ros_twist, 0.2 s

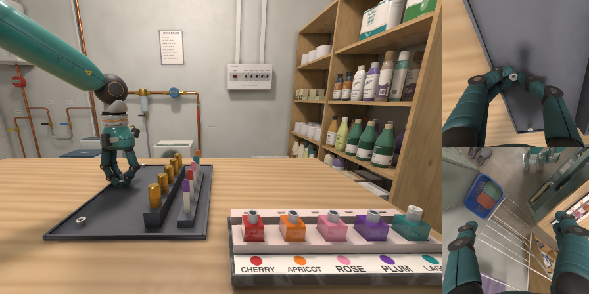R 329 -270 377, 0 0 -100, 0 100 0, 126, tips 0 -75 146, 12 74 147, -12 74 147. L 316 590 25, 0 1 -100, 51 -86 -1, 6, tips 0 12 146, 12 -11 147, -12 -12 147. Base. Head 45 14. Camera 174 66 236, 68 69 -25, 71 -70 0

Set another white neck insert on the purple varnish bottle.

right_twist: {linear: {x: 0.000, y: 0.000, z: 0.000}, angular: {x: 0.00, y: 0.00, z: 0.00}}
right_gripper: {position: 0.126}
right_thumb: {thumb_x: 0.000, thumb_y: 0.000, thumb_z: 0.000}
right_index: {index_x: 0.000, index_y: 0.000, index_z: 0.000}
right_middle: {middle_x: 0.000, middle_y: 0.000, middle_z: 0.000}
left_twist: {linear: {x: 0.000, y: 0.000, z: 0.000}, angular: {x: 0.00, y: 0.00, z: 0.00}}
left_gripper: {position: 0.000}
left_thumb: {thumb_x: 0.000, thumb_y: -0.023, thumb_z: -0.007}
left_index: {index_x: 0.000, index_y: 0.006, index_z: -0.007}
left_middle: {middle_x: 0.000, middle_y: -0.005, middle_z: -0.003}
cmd_vel: {linear: {x: 0.000, y: 0.000}, angular: {z: 0.00}}
head: {pan: 0.00, tilt: 0.00}
